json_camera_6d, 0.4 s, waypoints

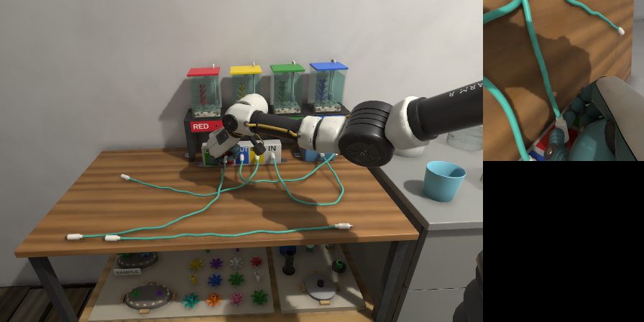R -51 -5 925, 9 39 92, -93 36 -7, 0, tips 25 37 106, 18 57 107, 7 45 63, -10 44 55, -22 42 51. Base. Camera 466, -4 -88 -48
{"arm": {"position": [-0.051, -0.005, 0.925], "rotation": [0.358, 0.847, -0.394, -0.930, 0.362, -0.066], "gripper": 0.000, "thumb": [0.025, 0.037, 0.106], "index": [0.018, 0.057, 0.107], "middle": [0.007, 0.045, 0.063], "ring": [-0.010, 0.044, 0.055], "little": [-0.022, 0.042, 0.051]}, "base": [0.000, 0.000, 0.000]}

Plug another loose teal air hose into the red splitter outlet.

{"arm": {"position": [-0.047, -0.016, 0.931], "rotation": [0.356, 0.852, -0.384, -0.930, 0.362, -0.061], "gripper": 0.000, "thumb": [0.021, 0.061, 0.088], "index": [0.024, 0.034, 0.090], "middle": [0.007, 0.045, 0.063], "ring": [-0.010, 0.043, 0.056], "little": [-0.022, 0.042, 0.051]}, "base": [0.000, 0.000, 0.000]}
